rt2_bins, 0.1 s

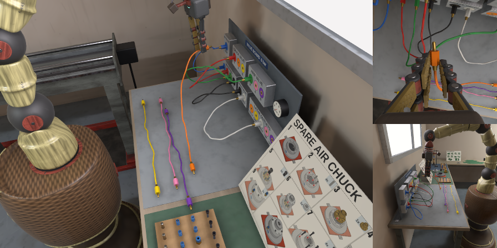R 639 43 1056, 9 1 -100, 4 -100 0, 14. Base. Camera 255 -801 1506, 24 71 -66, 91 -40 -9

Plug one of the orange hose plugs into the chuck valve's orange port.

0 140 124 117 129 128 115 255 128 128 128
